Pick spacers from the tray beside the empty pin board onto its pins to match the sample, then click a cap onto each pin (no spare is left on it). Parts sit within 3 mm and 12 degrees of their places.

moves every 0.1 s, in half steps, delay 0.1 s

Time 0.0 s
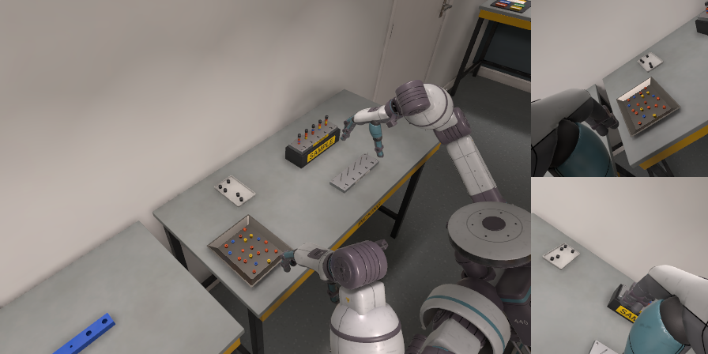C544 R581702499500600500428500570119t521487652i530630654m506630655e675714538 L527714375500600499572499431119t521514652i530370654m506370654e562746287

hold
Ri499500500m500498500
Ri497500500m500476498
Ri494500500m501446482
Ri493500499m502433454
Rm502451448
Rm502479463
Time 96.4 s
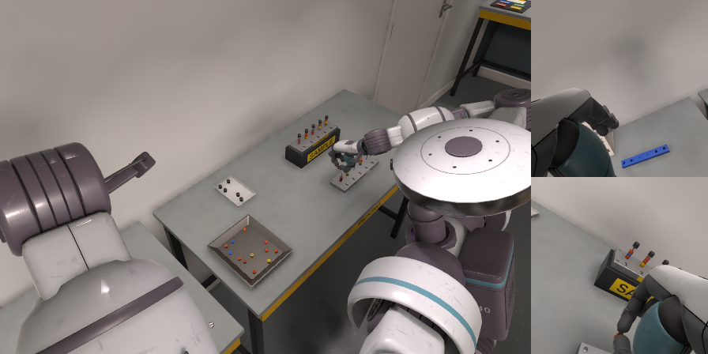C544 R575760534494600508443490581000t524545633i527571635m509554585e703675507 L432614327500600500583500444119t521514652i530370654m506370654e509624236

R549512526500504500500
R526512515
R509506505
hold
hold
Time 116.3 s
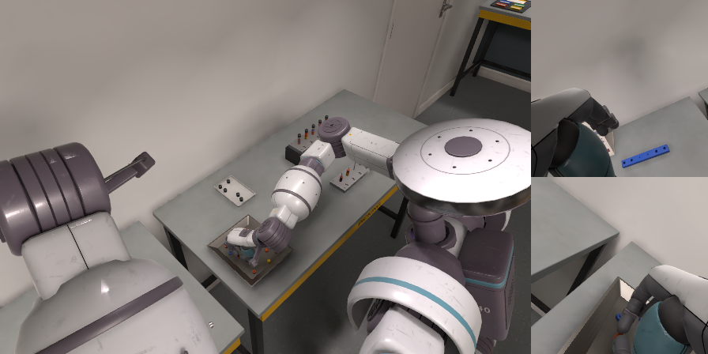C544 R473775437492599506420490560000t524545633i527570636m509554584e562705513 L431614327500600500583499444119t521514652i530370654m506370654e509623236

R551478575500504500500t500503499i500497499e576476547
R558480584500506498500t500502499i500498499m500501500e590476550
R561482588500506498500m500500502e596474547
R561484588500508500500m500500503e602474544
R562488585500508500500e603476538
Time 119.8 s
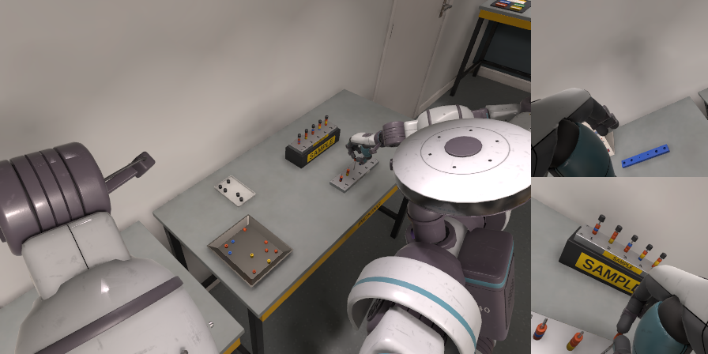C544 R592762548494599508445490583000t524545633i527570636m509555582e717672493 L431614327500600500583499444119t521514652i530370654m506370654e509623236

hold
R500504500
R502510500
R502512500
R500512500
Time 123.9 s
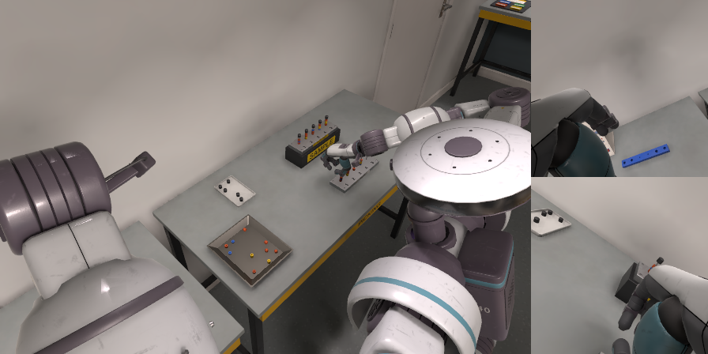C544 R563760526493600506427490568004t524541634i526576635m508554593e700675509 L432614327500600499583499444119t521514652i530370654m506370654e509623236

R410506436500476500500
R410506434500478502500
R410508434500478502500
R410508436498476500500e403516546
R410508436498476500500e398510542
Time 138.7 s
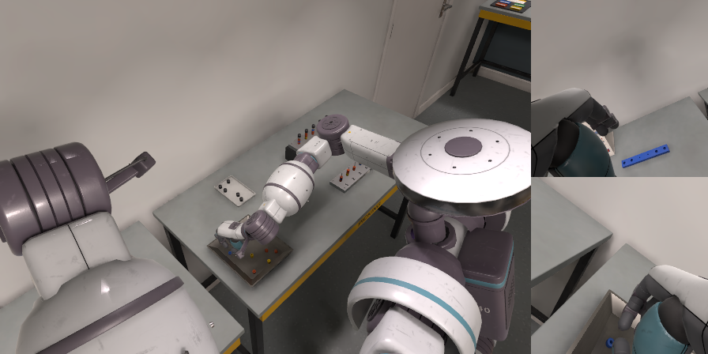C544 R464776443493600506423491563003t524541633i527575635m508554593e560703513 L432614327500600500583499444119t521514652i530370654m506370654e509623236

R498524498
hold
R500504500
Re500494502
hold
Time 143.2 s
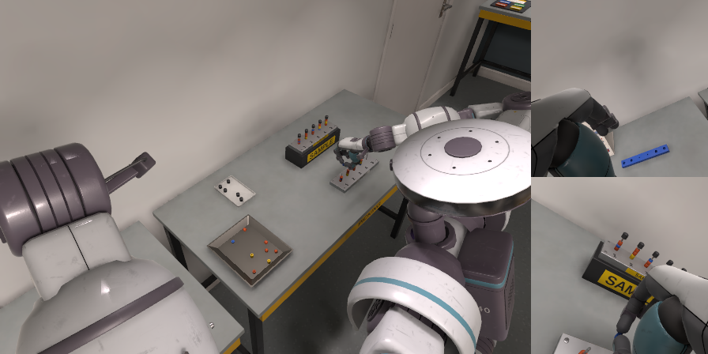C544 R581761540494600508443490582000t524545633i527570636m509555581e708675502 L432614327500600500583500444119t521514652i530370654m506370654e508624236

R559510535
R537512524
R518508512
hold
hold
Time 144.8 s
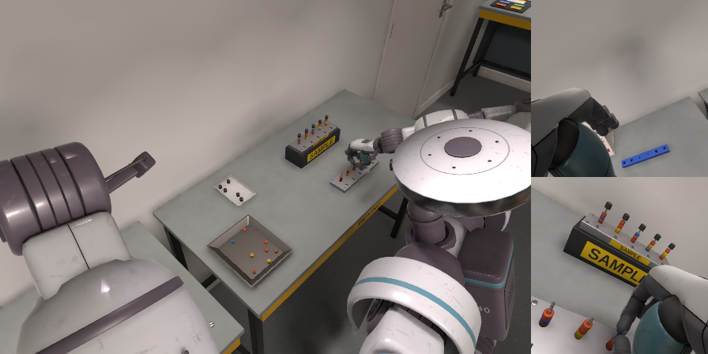C544 R593770548494600508444490583000t524545633i527570636m509555581e714673495 L432614327500600500583499444119t521514652i530370654m506370654e509624236

hold
R500500500
hold
hold
Rt500502499i500498499
Rt500499500i500501500
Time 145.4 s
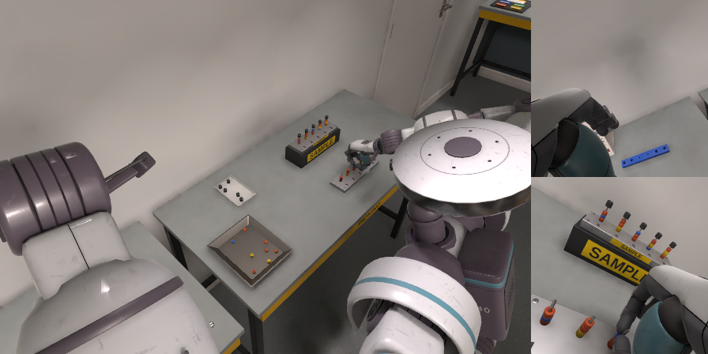C544 R593771548494600508444490583000t524544633i527570636m509555581e714673496 L432614327500600500583499444119t521514652i530370654m506370654e509624236

hold
hold
Rt500497500i499504500m500499503
Rt500497500i499505500m500500507
Rt500498500i499504500m500500508
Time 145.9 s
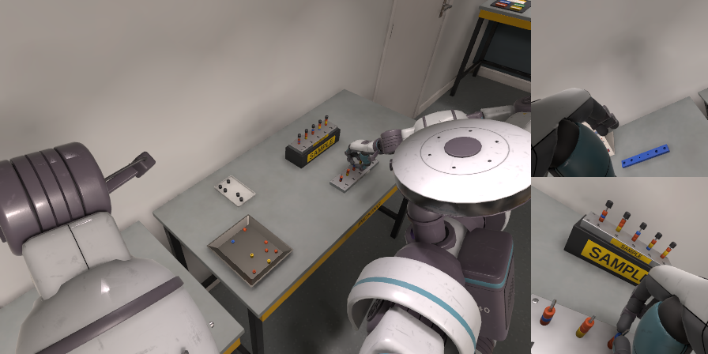C544 R593771548494600508444490583000t524543633i527572636m509555582e714673496 L432614327500600500583499444119t521514652i530370654m506370654e509624236

Rm500500507
Rm500500505
hold
R500488500m500500502
R500474500
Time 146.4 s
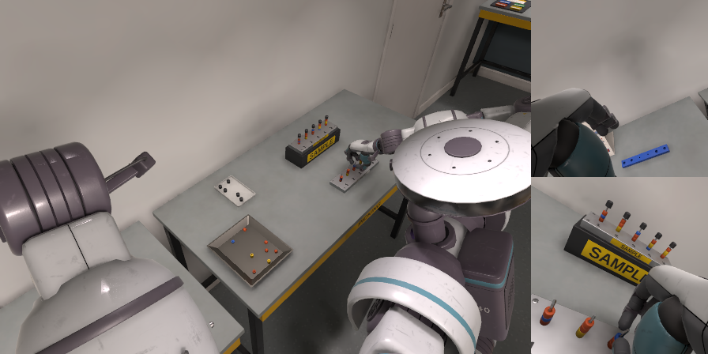C544 R593771548494600508444490583003t524541633i526576636m509554591e714673496 L432614327500600500583499444119t521514652i530370654m506370654e509624236

R496464496
R489462489
R467468476500494500500e495506507
R443478460500490500500e479512525
R425488448500484500500e460510541
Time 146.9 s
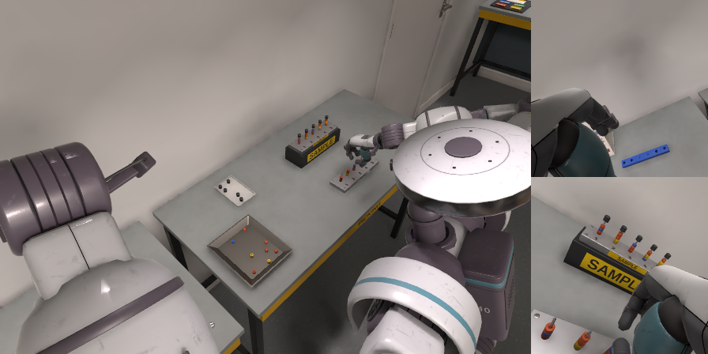C544 R589763545493599508443490582003t524541633i526576636m509554593e715672495 L432614327500600500583500444119t521514652i530370654m506370654e509623236

R415494442500478498500e453512550
R412498436500474500500
R414500436500474500500
R416502433498474500500
R416504433498474500500
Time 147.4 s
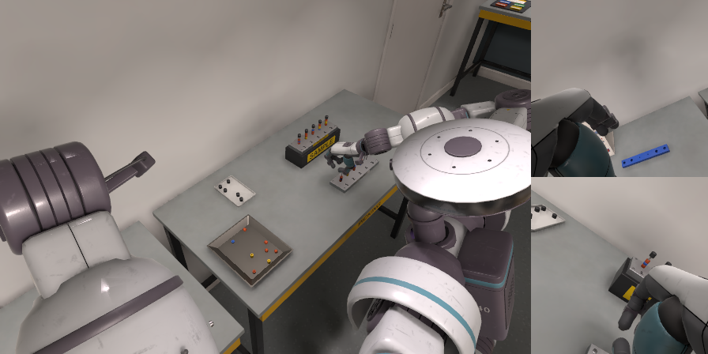C544 R570761531493599507430490570003t524541633i526576636m509554593e702675507 L431614327500600499583499444119t521514652i530370654m506370654e509623236

R417506431500474500500
R419506429500474500500
R419506429498474502500
R421506427498474502500
R425508424500474500500e408516541
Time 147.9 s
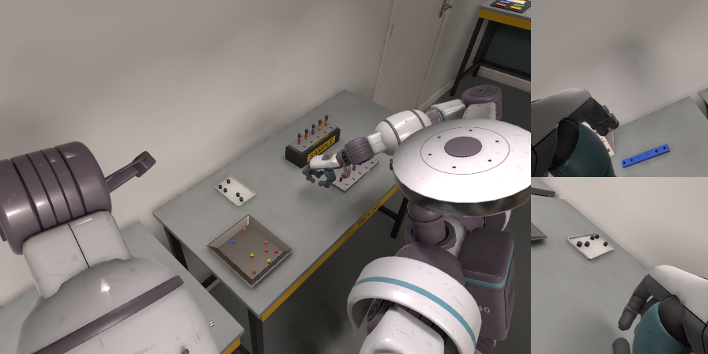C544 R545762510491600505414490549003t524541633i526576636m509554593e682680521 L431614327500600499583499444119t521514652i530370654m506370654e509623236

R426508422500474500500e406512539
R426508422500474502500
R430510420500474500500
R432508417500474500500
R436510415498474500500e402516520
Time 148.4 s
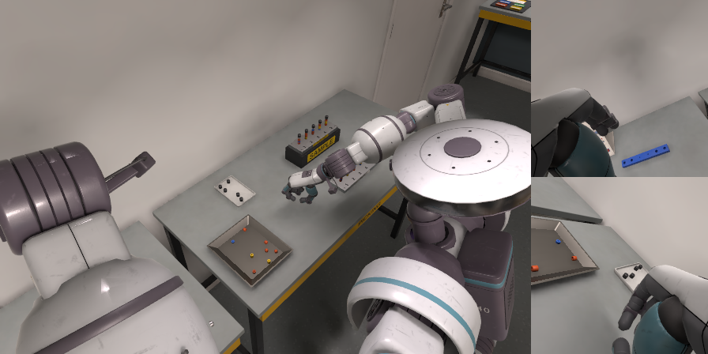C544 R525764489491600503404490527003t524541633i526576636m509554593e656685531 L431614327500600499583499444119t521514652i530370654m506370654e509623236

R437510413498474502500e399514514
R437510413500474502500e396514510
R441512412500474500500e396518504
R443512410498474500500e397518500
R445512408498476500500e395518494
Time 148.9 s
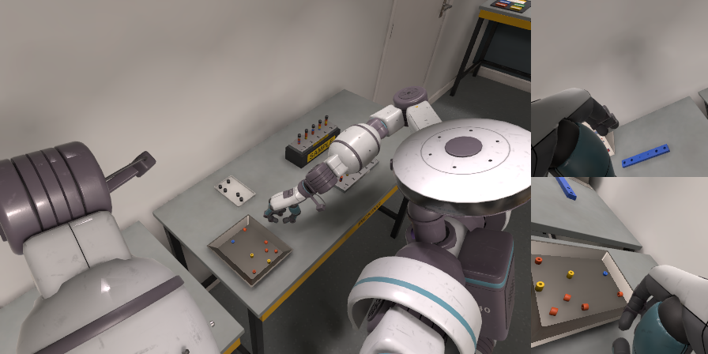C544 R508767465491600501400491503003t524541633i526576636m509554593e627689535 L432614327500600499583499444119t521514652i530370654m506370654e509623236

R447512408500476500500e394516490
R447510408500474502500e397514484
R449514405498474502500e399516480
R451514409498478500500e402516475
R456514415500482500500e408518471
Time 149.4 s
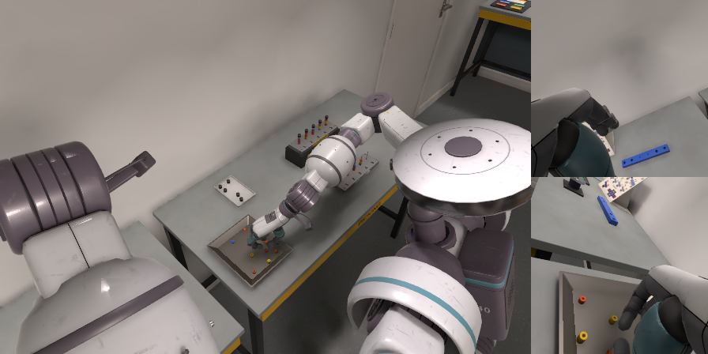C544 R493771439491600499403491479003t524541633i526576636m509554593e598693531 L432614327500600499583499444119t521514652i530370654m506370654e509623236

R464510432500488502500e428516474
R476512452498494502500
R487508475498498500500
hold
hold
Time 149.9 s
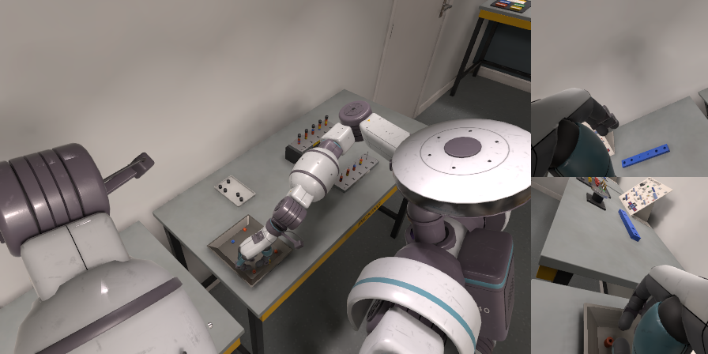C544 R485774423491600498405491470003t524541633i526576636m509554593e581697525 L431614327500600500583499444119t521514652i530370654m506370654e509623236

hold
R502512496
R503524492
R503526494
R502520498
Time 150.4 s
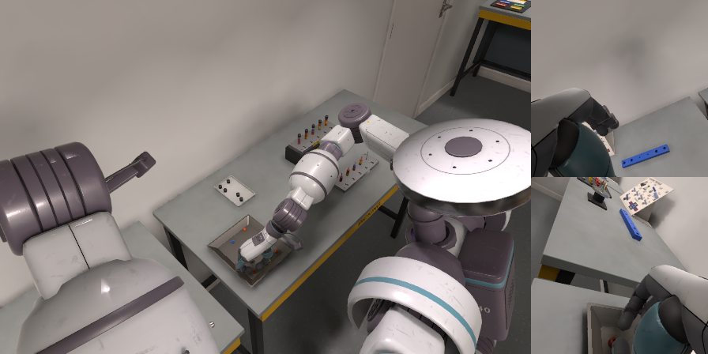C544 R485776422491600497405491470003t524541633i526576636m509554593e581699525 L432614327500600500583499444119t521514652i530370654m506370654e509623236

R500512500
hold
hold
hold
Rt500503500i500496500
Rt500505500i501494500
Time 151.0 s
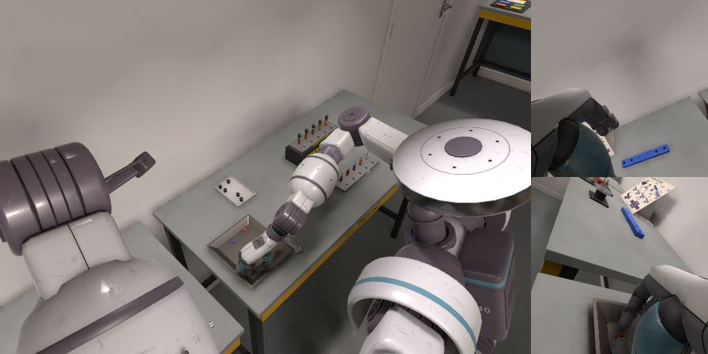C544 R485779422491600497405491470003t524541633i526576636m509554593e581702524 L432614327500600500583499444119t521514652i530370654m506370654e509623236

hold
Rt500504500i501494500
Rt500499500i500498499
Rt501501498i501497497m500500498
R500498500t501502498i501497497m500499496
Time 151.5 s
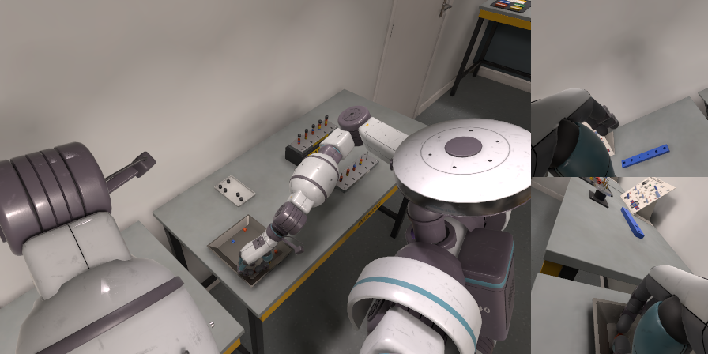C544 R485779422491600497405491470000t524544634i527570636m509554593e581702524 L432614327500600500583499444119t521514652i530370654m506370654e509623236

R500490500t501504498i501496498
R501480506t500503499i500497500m500500496
R506474513i500498500m500500496e511474511
R518472532500502500500i500498499e532470518
R533476557500506500500m500501498e562472527
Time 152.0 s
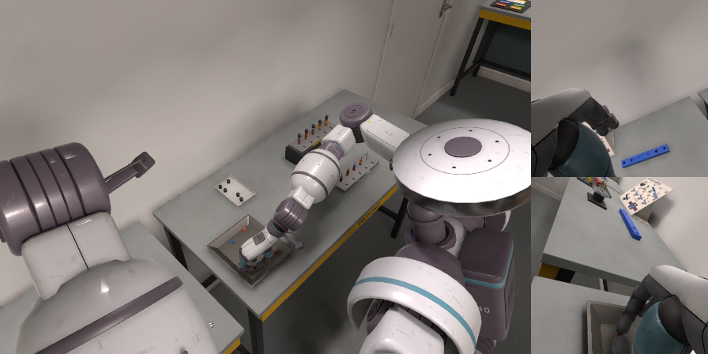C544 R486775424491600497405490470000t524544633i527570636m509554586e582699525 L431614327500600500583499444119t521514652i530370654m506370654e509623236

R545480577500512500500e588476532
R551482589500518500500e600478531
R553484592500522500500e608480526
R555488592500522500500e609482519
R555488590500522498500e611478517
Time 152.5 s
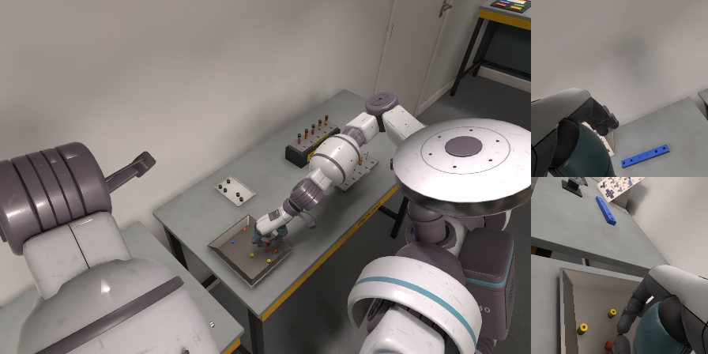C544 R499769446490599499402490484000t524544633i527570636m509555585e605693533 L432613327500600500583500444119t521514652i530370654m506370654e509624236

R557490590500522498500t500503499i500497499e608480509
R557488590502522500500m500500499e609480503
R559490592502522500500t501504498i501496498m500500498e610480497
R559488590500522498500
R561490588500522498500t501503499i501497499
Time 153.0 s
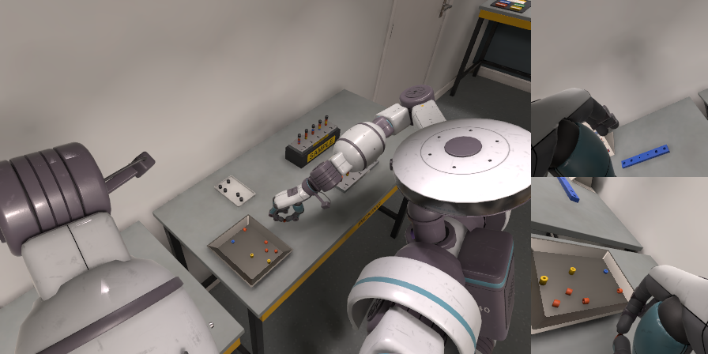C544 R514766471490599500401490505000t524544633i527570636m509555584e636687535 L432614327500600500583500444119t521514652i530370654m506370654e509624236

R563492587500522500500m500500501
R565492587502522500500t500503499
R566492585502522498500m500500502
R568492583500522498500
R568492581500522500500
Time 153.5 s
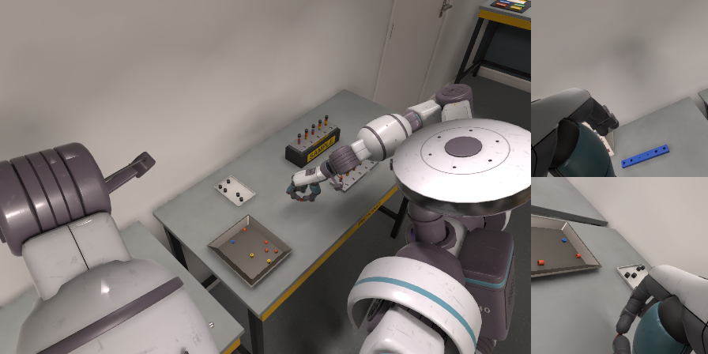C544 R532764495490600502404490525000t524544633i528570636m509555585e665683529 L432614327500600500583500444119t521514652i530370654m506370654e509624236

R570492580500522500500
R574494580500522500500
R576494578502522500500
R575494576502522498500e575488453 Le500500500
R575494576500522498500
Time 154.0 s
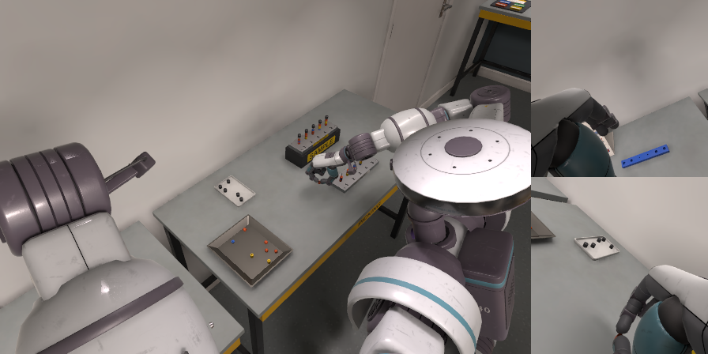C544 R552762517491599504411490544000t524544633i528570636m509555585e689678517 L432614327500600500583500444119t521514652i530370654m506370654e509624236

R577494574500522500500
R581496571500522500500
R581494571502522500500
R583496569502522500500e552492450
R583496569500522500500e549496450
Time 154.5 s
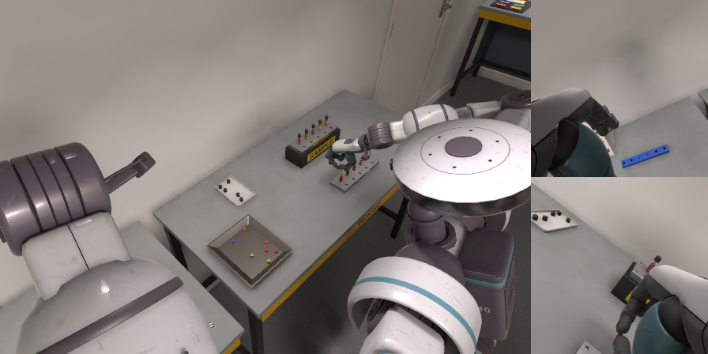C544 R573761536492599506422490562000t524544633i528570636m509555585e707674503 L432614327500600500583500444119t521514652i530370654m506370654e508624236

R583496569500522498500e543494455
R584500567500522498500e537492457
R584500565500522500500e537488457
R584502563502520500500e530490462
R580502561502516500500e524492467
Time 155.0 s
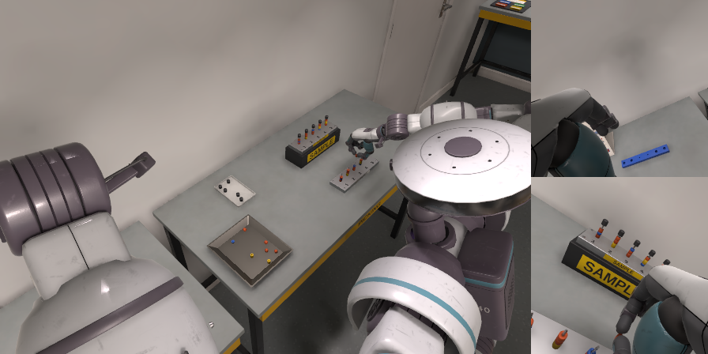C544 R596760555493600507436490576000t524544633i528570636m509555585e718672491 L431614327500600500583499444119t521514652i530370654m506370654e508624236

R566508551500512500500e517494476
R544512535e507496489
R524508519
R511504509t501503499i500497498
Ri500498498
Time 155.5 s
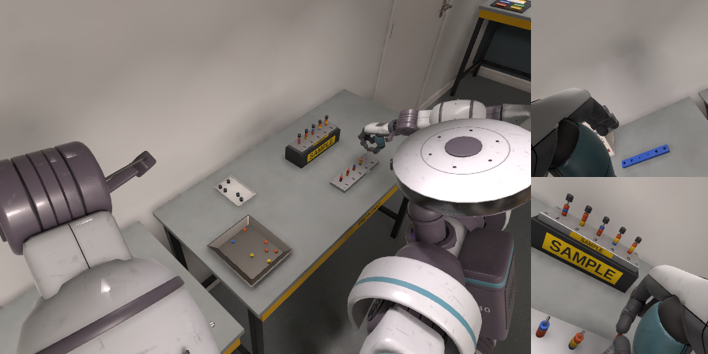C544 R609762565493599507442490581000t524544633i528570636m509555585e722670485 L432614327500600500583499444119t521514652i530370654m506370654e509623236

R498500498
hold
R498504500
R498508500498500500500
R498510498496500502500
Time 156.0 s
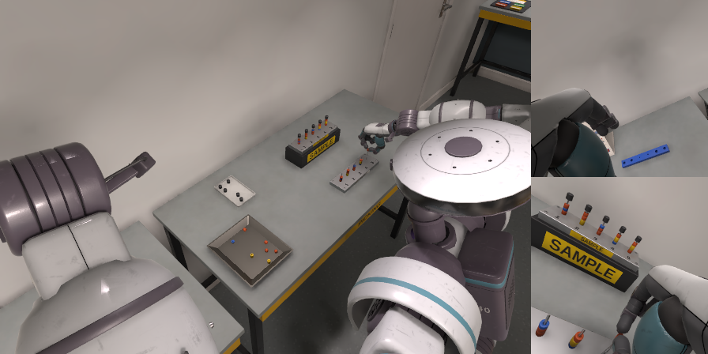C544 R609763565493600507442490581000t525544634i527570636m509555585e722670485 L432614327500600500583499444119t521514652i530370654m506370654e508623236

R500512498
R502518500
R502526502
R500532502
R498538500
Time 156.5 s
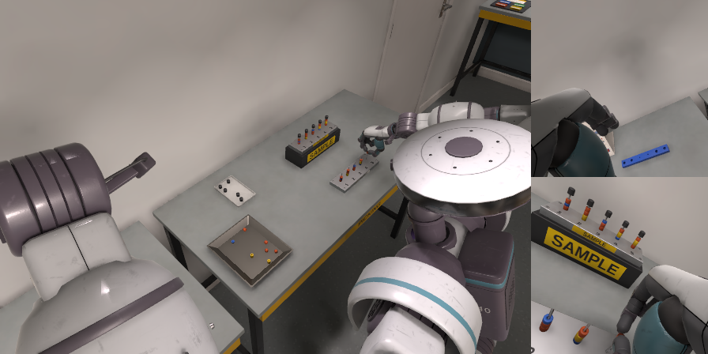C544 R609767564492600506442491581000t524544633i527570636m509555585e722671487 L432614326500600500583500444119t521514652i530370654m506370654e508623236

R498534500
R498530498
R498520500e496516504
R500510500e500510500
hold
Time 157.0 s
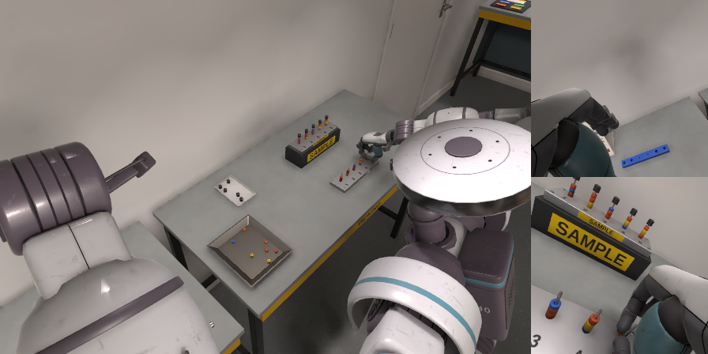C544 R609775564492600506442491581000t524544634i527570636m509555585e720673489 L432614327500600500583499444119t521514652i530370654m506370654e508624236

hold
hold
Rt500502499i500499499
Rt499500500i500499500
Rt500499500i500501500
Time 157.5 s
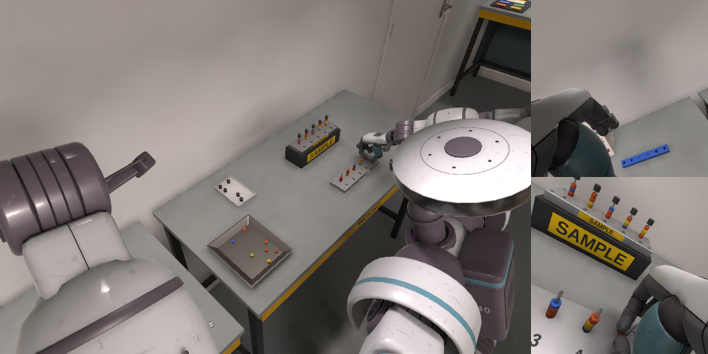C544 R609775564492600506442491581000t524544634i527570636m509555585e720674489 L432614327500600500583499444119t521514652i530370654m506370654e509624236

hold
Rt501498500i500502500
Rt500497500i499505500m500500504
Rt500498500m500500506
Rm500500506
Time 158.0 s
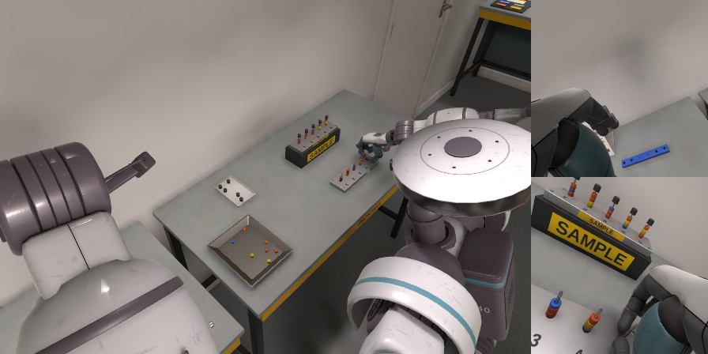C544 R609775564492600506442491581002t524541634i527574636m509554587e720674489 L432614327500600500583499444119t521514652i530370654m506370654e509624236

Rm500500503
Rm500500502
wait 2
R500492500
R498476500
R500460498
